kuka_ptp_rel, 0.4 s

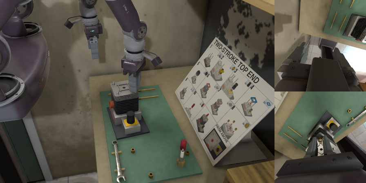R joints -30 38 31 79 0 32 -116, 436 24 174, 0 0 -100, -56 -83 0, 21. L joints 18 10 37 122 0 11 -12, 301 267 220, 0 0 -100, 9 -100 0, 94. Torso joints 860. Base. Camera 291 -697 677, 17 80 -58, 98 -21 0

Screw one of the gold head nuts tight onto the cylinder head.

R: PTP_REL {A1 0.04, A2 0.12, A3 -0.12, A4 -0.14, A5 -0.08, A6 0.26, A7 -19.01}
R: GRIP(7.1)
